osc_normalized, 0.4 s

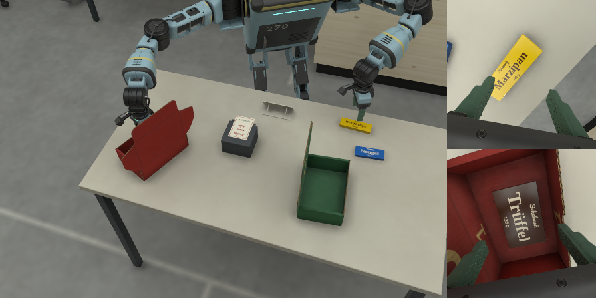R 504 -649 111, 0 0 -100, -81 -59 0, 99. L 517 190 72, 3 1 -100, -99 12 -3, 74. Base. Camera 1684 -419 1445, -62 3 -78, 14 99 -7

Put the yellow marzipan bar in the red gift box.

[0.000, 0.000, 0.000, 0.000, 0.000, 0.000, -0.80, 0.055, -0.069, -0.106, 0.007, 0.065, -0.576, -0.35, 0.000, 0.000, 0.000]
